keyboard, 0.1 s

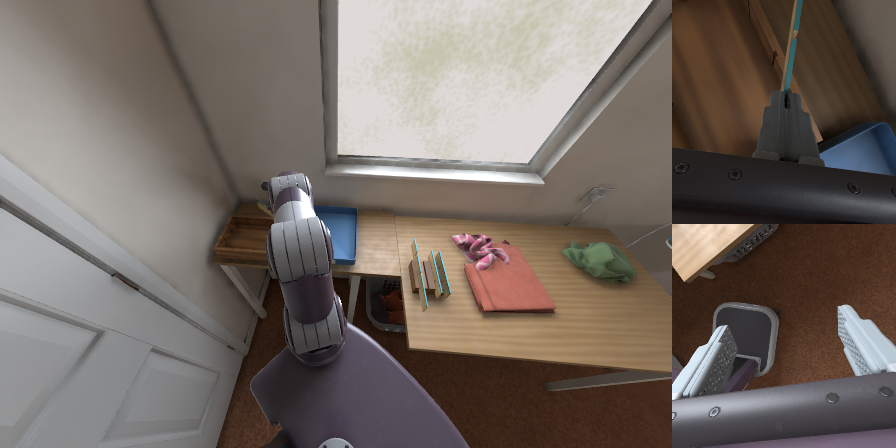R 437 510 -98, 17 92 35, 87 2 -49, 94. L -251 687 648, -46 81 37, 62 0 78, 3. Base. Head 47 50. Camera 843, 0 76 65, 100 0 0

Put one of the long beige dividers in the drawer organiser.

L> a13 f1 s1 q4 x3
